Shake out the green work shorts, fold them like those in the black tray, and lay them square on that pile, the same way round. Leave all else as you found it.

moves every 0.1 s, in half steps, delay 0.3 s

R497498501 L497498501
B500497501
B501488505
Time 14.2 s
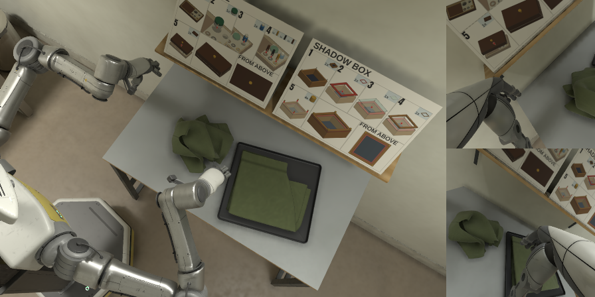C569 R513822338500600500567500574104t509490633i525612635m507613635r489613631e499818242 L452816431500600500433500426104t509510633i525388635m507387635r489387631e356797442

B502477510
B503465515
B504455519
R502500494 B505447523
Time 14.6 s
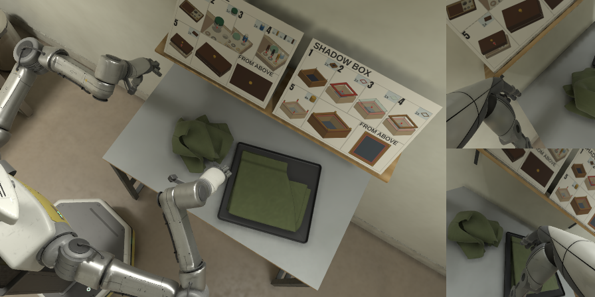C569 R514822338500600500567500575104t509490633i525612635m507613635r489613631e501818242 L453816430500600500433500425104t509510633i525388635m507387635r489387631e357797440

L501498496 B506442525
B507437527
B507435528
B506436528
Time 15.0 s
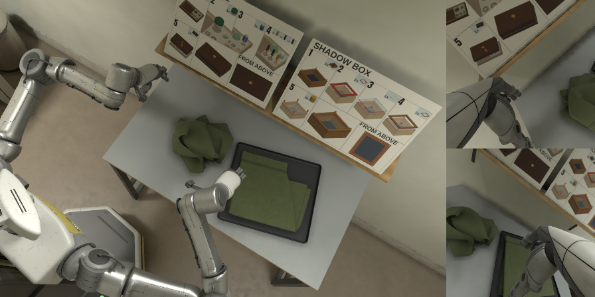C569 R531822335500600500561500579104t509490633i525612635m507613635r489613631e525818239 L463816423500600500439500421104t509510633i525388635m507387635r489387631e366797426

B506437527
B506442525
B505449522
B504459518
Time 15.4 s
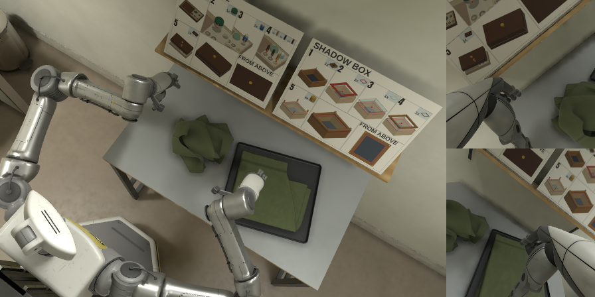C569 R547823334500600500555500583104t509490633i525612635m507613635r489613631e545818238 L473816416500600500445500417104t509510633i525388635m507387635r489387631e375797414

B503468514
B502480509
B501491504
hold
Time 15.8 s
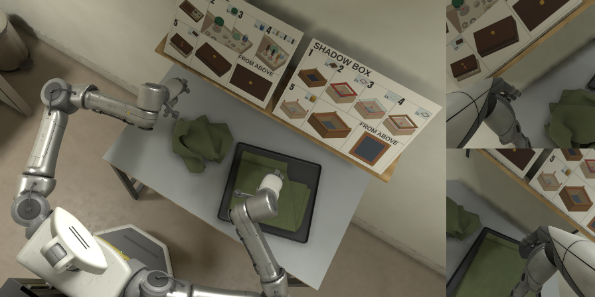C569 R562823334499600500550500587104t509490633i525612635m507613635r489613631e567818238 L483816411500600500450500413104t509510633i525388635m507387635r489387631e385797403

hold
hold
hold
L500498497
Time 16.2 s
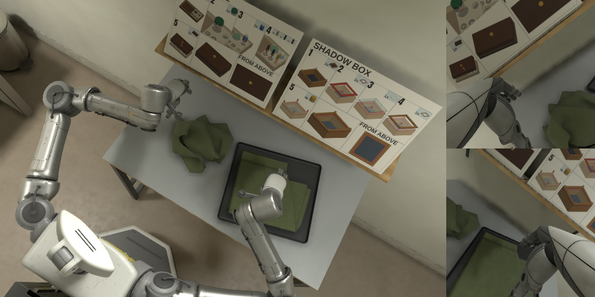C569 R563822334500600500549500587104t509490633i525612635m507613635r489613631e572818238 L483816411500600500451500413104t509510633i525388635m507387635r489387631e387797400

R497494500 L497494500
R494484500e500490506 L494486500e503490500
R496474499e500478503 L496476499e503478500
R497466497e500470503 L497466497e503470500
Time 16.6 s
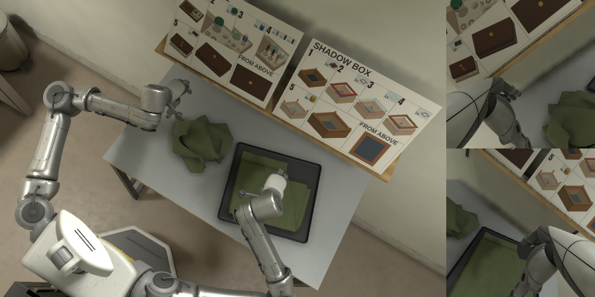C569 R564823334500600500549500587104t509490633i525612635m507613635r489613631e572818238 L484816411500600500451500413104t509510633i525388635m507387635r489387631e388797400

R497460497e500464506 L497460497e503464500
R497450500e501458507 L497450500e503456500
R497442500e500452508 L497444500e504452499
R496448499e501456507 L497450500e504456499
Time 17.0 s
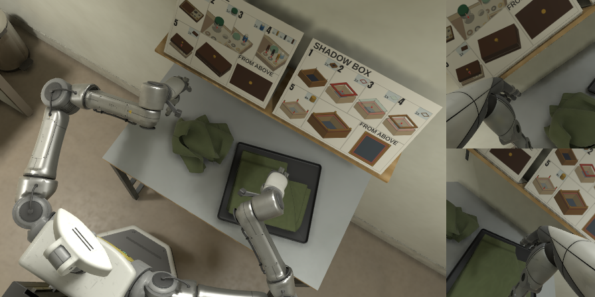C569 R564816334500600500549500587104t509490633i525612635m507613635r489613631e572811238 L484809411500600500451500413104t509510633i525388635m507387635r489387631e388790400

R496460499e500464506 L496460499e503464500
R497458500e500464506 L496458499e503462500
R499456499e500462503 L497456500e503460500
R497456497e500460503 L497456500e503460500
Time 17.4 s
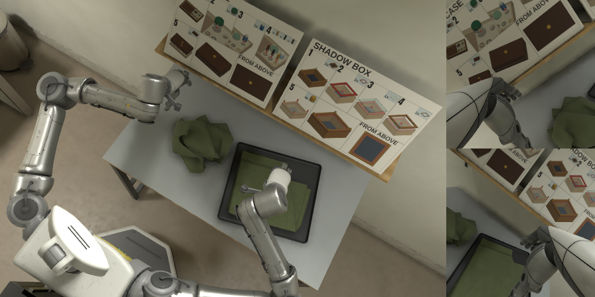C569 R564806334500600500549500587104t509490633i525612635m507613635r489613631e572803239 L484800411500600500451500413104t509510633i525388635m507387635r489387631e388783400

R496456499e501460504 L497456497e503460500
R496456499e500462506 L497458497e503462500
R496460499e501464504 L496460499e503464500
R497460500e500464506 L497460500e503464500
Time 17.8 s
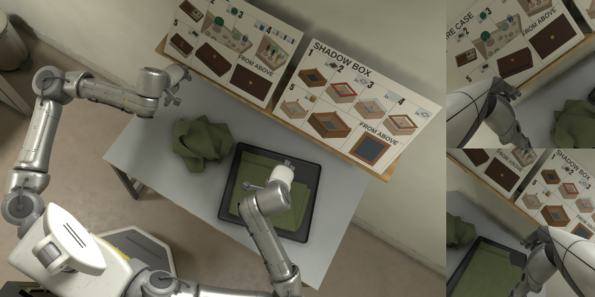C569 R564797334500600500549500587104t509490633i525612635m507613635r489613631e572794239 L484791411500600500451500413104t509510633i525388635m507387635r489387631e388774400

R497456500e500462506 L497456500e503462500
R497456497e501462504 L496458499e503460500
R497460497e500464503 L496460499e503464500
R496462499e501466504 L496462499e503464500
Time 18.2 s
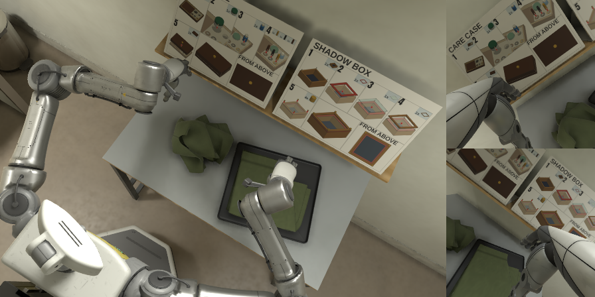C569 R564789334500600500549500587104t509490633i525612635m507613635r489613631e572786239 L484782411500600500451500413104t509510633i525388635m507387635r489387631e388765400

R497462500e500466506 L499462499e503466500
R497460500e500466506 L497460500e503464500
R496458499e500462506 L496458499e503462500
R496456499e500462506 L496456499e503462500
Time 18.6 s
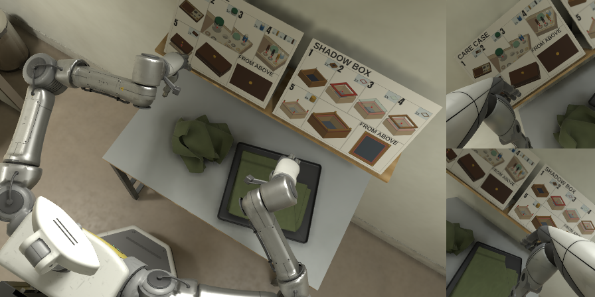C569 R564780334500600500549500587104t509490633i525612635m507613635r489613631e572777239 L484774411500600500451500413104t509510633i525388635m507387635r489387631e388757400

R497456497e500462506 L496458499e503462500
R497458497e501462504 L496458499e503462500
R496460499e500464506 L497460497e503464500
R497458500e500464506 L497460497e503462500
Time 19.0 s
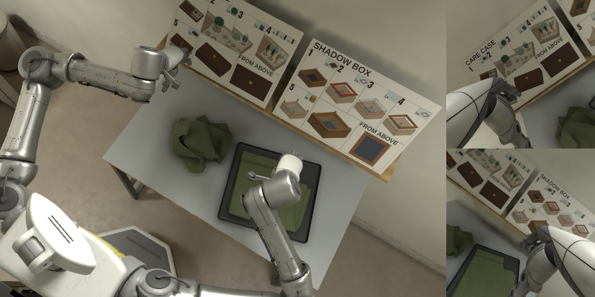C569 R564772334500600500549500587104t509490633i525612635m507613635r489613631e572769239 L484765411500600500451500413104t509510633i525388635m507387635r489387631e388748400

R497462500e500464503 L497462500e503464500
R496470499e499470501 L496470501e501470501
R496478499e500480503 L496480499e501480501
hold
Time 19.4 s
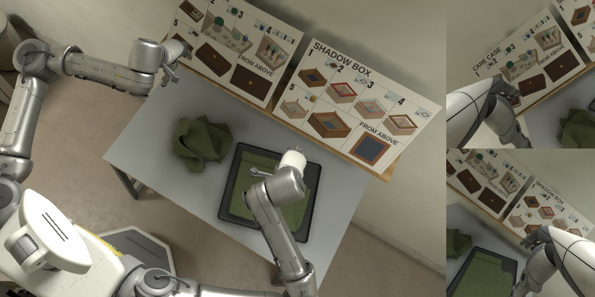C569 R564763334500600500549500587104t509490633i525612635m507613635r489613631e572760239 L484757411500600500451500413104t509510633i525388635m507387635r489387631e388740400

hold
L497498500
hold
hold
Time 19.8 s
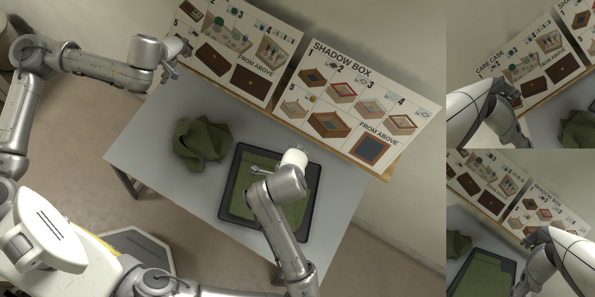C569 R564760334500600500549500587104t509490633i525612635m507613635r489613631e572755238 L484754411500600500451500413104t509510633i525388635m507387635r489387631e387735400

hold
E511511
E529530
E543544
E540540
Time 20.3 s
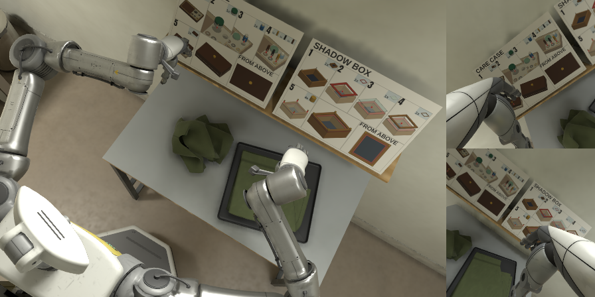C569 R564760334500600500549500587104t509490633i525612635m507613635r489613631e572755238 L484754411500600500451500413104t509510633i525388635m507387635r489387631e387735400

hold
hold
hold
hold
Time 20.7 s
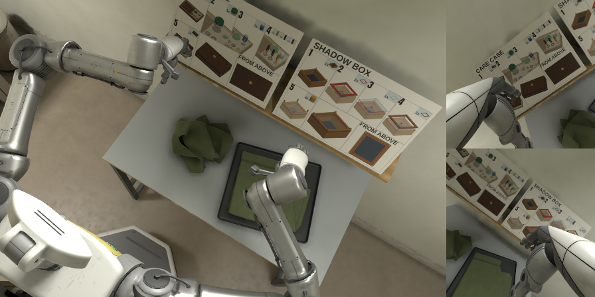C569 R564760334500600500549500587104t509490633i525612635m507613635r489613631e572755238 L484754411500600500451500413104t509510633i525388635m507387635r489387631e387735400

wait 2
R494500499
R482516513t500503501i500498501m500499500r500499500
R470534526t500508502i500496501m500498500r500498500
R461546535t500501500i500499500m500499500r500498500
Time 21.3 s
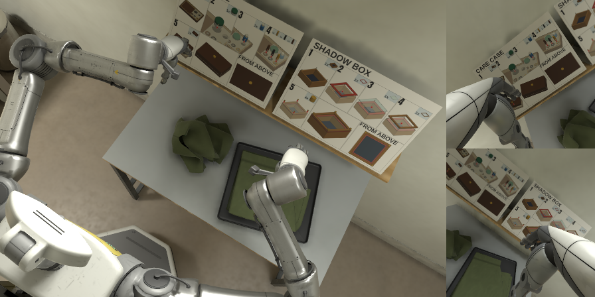C569 R564760334500600500549500587104t509490633i525612635m507613635r489613631e572755238 L484754411500600500451500413104t509510633i525388635m507387635r489387631e387735400

R458552537t500505501i500499500m500498500r500497500
R456556538t500498499i500505498r500499500
R454560539t500501500i500502499m500496500r500497500
R453566541i500503498
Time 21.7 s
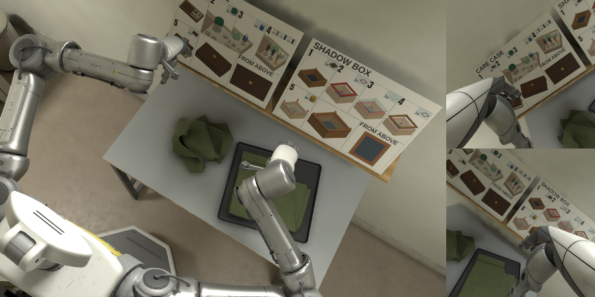C569 R558768340500600500549500587098t509494634i525606637m507611635r489611631e572759243 L484754411500600500451500413104t509510633i525388635m507387635r489387631e387735400

R454570542t500502500m500496500r500496500
R452574543m500497500
R454574542t501503500m500496500r500496500
R454578542t499500500i501507498m500499500
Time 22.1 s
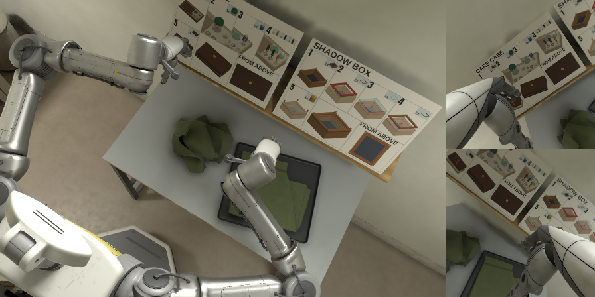C569 R549782349500600500549500587094t509495634i524603637m506608635r489608631e571769252 L484753411500600500451500413104t509510633i525388635m507387635r489387631e387735400

R456580541502502499500t500507501i500503499m500498500
R457582540t500500499i501507498r500499500
R459582539t500502499i500503498m500495500r500496500
R460582538t500501499i501500498
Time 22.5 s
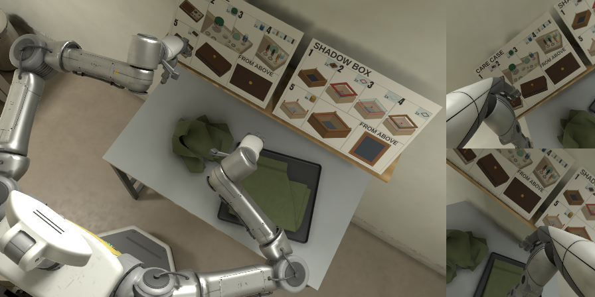C569 R538801360500600500550500587090t510498634i524605637m506604635r489604631e565784264 L484754411500600500451500413104t509510633i525388635m507387635r489387631e387735400

R464582535t501504500i500495499m500496500r500496500
R465580534m500498500
R469580532t501504500m500497500r500498500
R472578530i500497499m500498500r500498500e469538519
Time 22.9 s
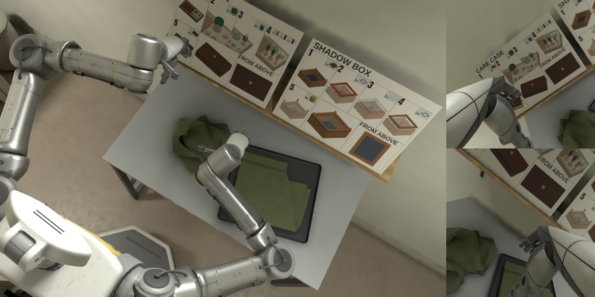C569 R531817367500600500550500587085t510501634i525604637m506600635r489600631e560793270 L484754411500600500451500413104t509510633i525388635m507387635r489387631e387735400

R474576528t500503500m500498500r500498500
R477572526t500501500i500496500r500498500
R479570522t500508500m500497500r500498500
R482564520t501512500i500495501m500496500
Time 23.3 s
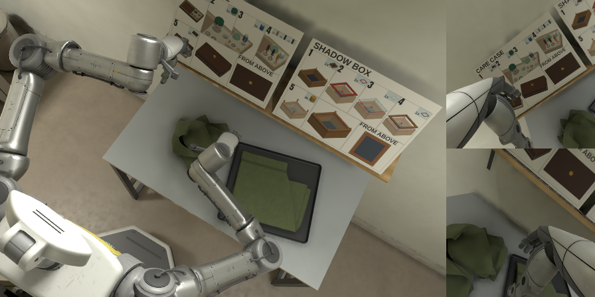C569 R525835374500600500550500587077t511505634i525599635m506597635r489598631e553802274 L484753411500600500451500413104t509510633i525388635m507387635r489387631e387735400

R484556516t500501500i500499500m500499500
R491532509t499495500i500499500
Rt499493500
R499498498
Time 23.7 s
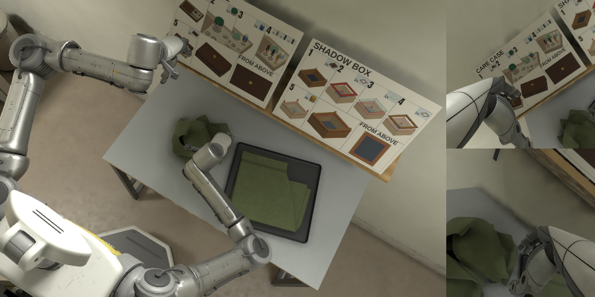C569 R521850380500600500550500587064t513514634i525594636m506594635r489596631e547810277 L484754411500600500451500413104t509510633i525388635m507387635r489387631e387735400

hold
hold
hold
hold
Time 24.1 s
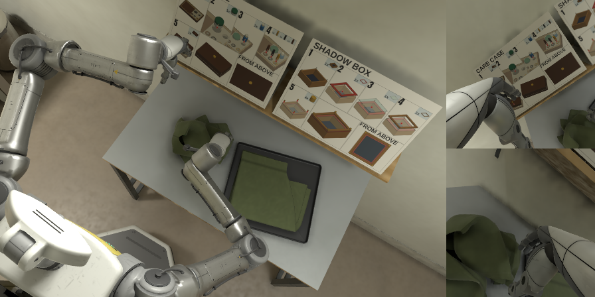C569 R520853380500600500550500587071t512507634i525595636m506595635r489596631e545812277 L484753411500600500451500413104t509510633i525388635m507387635r489387631e387735400

R498496497
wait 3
R497516500r500499500e498500504
R496536501t500501500m500499500
R496550501t500504500r500499500
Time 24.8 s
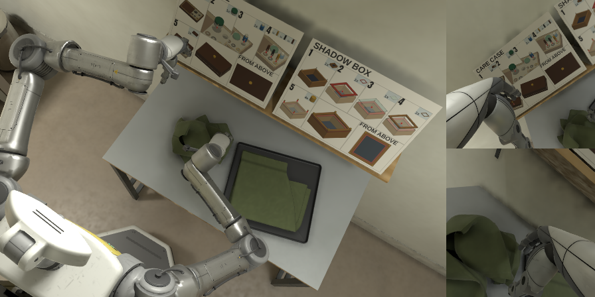C569 R520852380500600500550500587071t512507634i525595636m506595635r489596631e545812277 L484754411500600500451500413104t509510633i525388635m507387635r489387631e387735400

R496554501t500508500i500497500m500498500r500499500
R494550502t500501500i500499500m500499500
R496542501t500498500
R497524500
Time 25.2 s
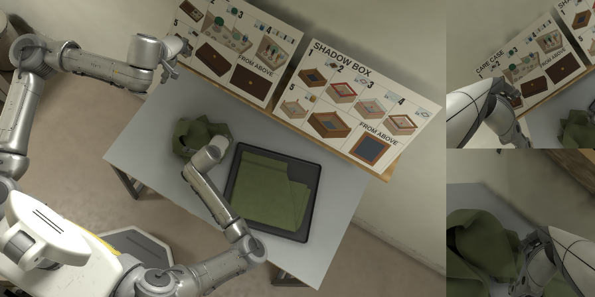C569 R520859381500600500550500587070t512508634i525595636m506594635r489595631e543814277 L484754411500600500451500413104t509510633i525388635m507387635r489387631e387735400

hold
R499498498
R499498498
Rt500502500m500498500r500498500
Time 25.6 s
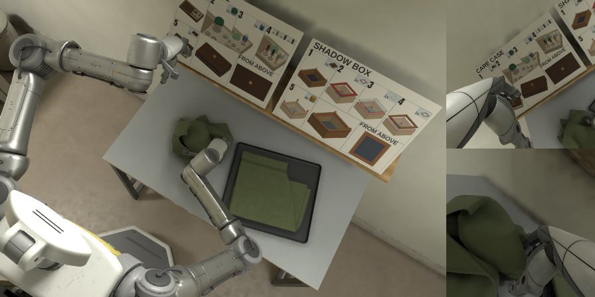C569 R519868381500600500550500587068t512510634i525593636m506593635r489594631e540818276 L484754411500600500451500413104t509510633i525388635m507387635r489387631e387735400

Rt501505500i500496500m500495500r500495500
Rt501508500i500493500m500492500r500492500
Rt502510500i500490500m500490500r500490500
Rt502511500i500489500m500489500r500489500
Rt501509500i500489500m500495500r500494500
Rt500502500i500495500m500495500r500495500
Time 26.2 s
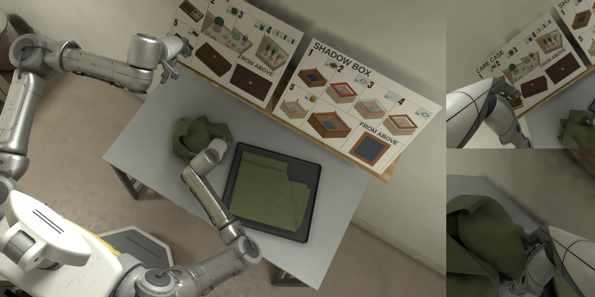C569 R519868381500600500550500587060t512513634i525590636m506589635r489590631e540818276 L484754411500600500451500413104t509510633i525388635m507387635r489387631e387735400

Rt500502500i500496500m500496500r500496500
Rt500504499i500496499m500498499r500494500
Rt501516497i499489498m500496499r500493500
Rt502526493i499484496m500493498
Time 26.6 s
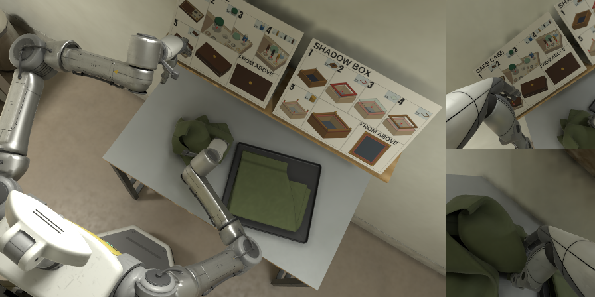C569 R519868381500600500550500587039t514524634i525578636m506579635r489580631e540818276 L484754411500600500451500413104t509510633i525388635m507387635r489387631e387735400

Rt502528491i499483495m500491498r500496500
Rt501521492i499487496m500491498r500496500
Rt500512495i499491497m500492498r500495500
Rt500513495i499489497m500494499r500494500
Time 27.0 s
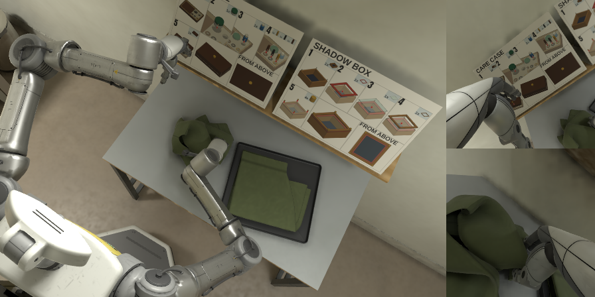C569 R519868381500600500550500587017t517537631i524567634m506574634r489572631e540818276 L484754411500600500451500413104t509510633i525388635m507387635r489387631e387735400

Rt500514494i499488496m500495499r500495500
Rt500515494i499487496m500496500r500496500
Rt501516493i498486495m500495499r500496500
Rt501517493i498485495m500495499
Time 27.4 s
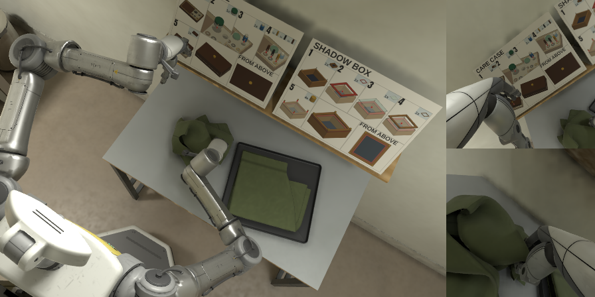C569 R519868381500600500550500587000t518547629i524562633m506564632r489567631e540818276 L484754411500600500451500413104t509510633i525388635m507387635r489387631e387735400

Rt501518492i498484494m500494498r500497500
Rt501518492r500497500
Rt501519491i497483493m500494498
Rt501520491i497483494m500494498
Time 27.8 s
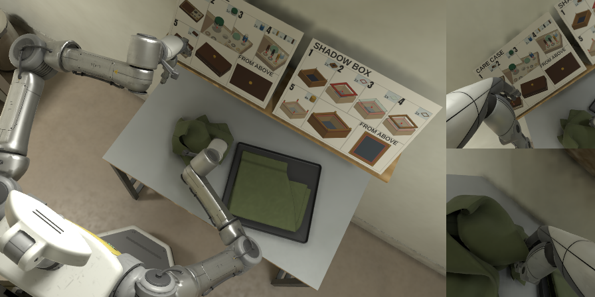C569 R519868381500600500550500587000t518547630i524562634m506562633r489561631e540818276 L484754411500600500451500413104t509510633i525388635m507387635r489387631e387735400

Rt501520491r500499500
Rt502520491i497482493m499493498r500499500
Rt502522490r500498500
R497492500t502522490m499492498 L494498499500502500500
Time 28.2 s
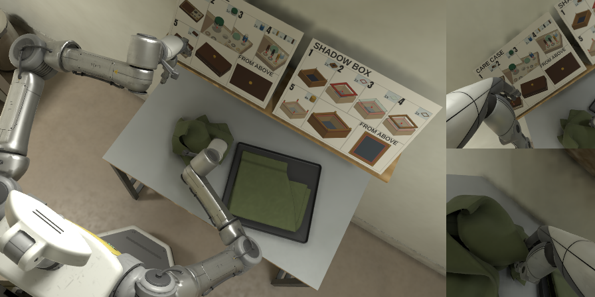C569 R519868381500600500550500587000t518547631i525561635m507561633r489559631e540818276 L484754411500600500451500413104t509510633i525388635m507387635r489387631e387735400

R491476501t502522489i497481492m500493497r500498500 L483498500502506499500
R485460503t502522489m500493497e507486517 L470498502502510496500
R481450504t502522489i497480492 L463500504504512495500
R481448501t502522489m500493497 L462500505504514495500
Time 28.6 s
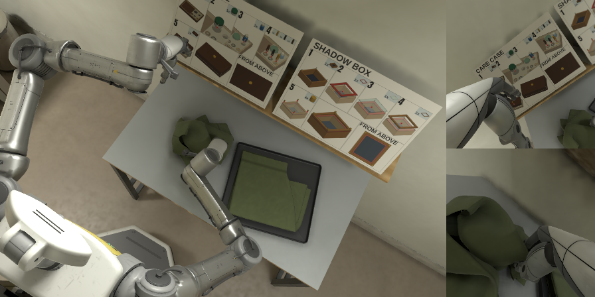C569 R519867381500600500550500587000t518547631i524562635m506559634r489557631e540818276 L483753411500600500450500413104t509510633i525388635m507387635r489387631e387735400

R482444503t502523489r500499500 L462502505502514496500
R482444503t502523489 L462502505502514496500
R481440501t502523489i497480491 L462504505504516495500
R483436500500498500500t502524489m500492497e508476526 L459504504504516495500
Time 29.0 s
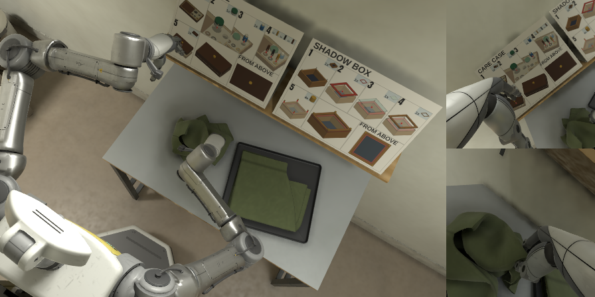C569 R515857382500600500550499587000t518547631i525561636m506559634r489556631e542815279 L476754413503600503442504419104t509510633i525388635m507387635r489387631e378737401

R482436498502494499500t502524489r500499500e512472521 L459506504504516495500
R482434498504490499500t502524488i494482492 L459508504504518495500
R480432497506486498500t502524488i493482492m500491496 L458508503505518497500
R481430494508484497500t502524488i494481492r500499500 L458508503505518497500
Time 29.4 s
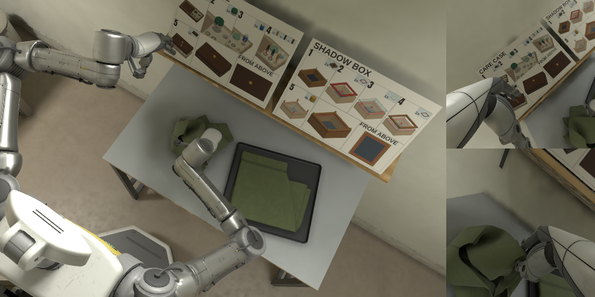C569 R512844383500600501549499587000t518547632i528559635m506560635r489555631e543811283 L468755414507600505433508426104t509510633i525388635m507387635r489387631e366741401

R480428492508484497500t502524488 L458508503504518495500
R480428492506484498500t502524488i496479491 L458510503503518493500
R479426495506484498500t502524488i492483493m499490496e519466513 L460514502504518495500
R478426493506482498500t502525488e519464513 L460514502505520494500
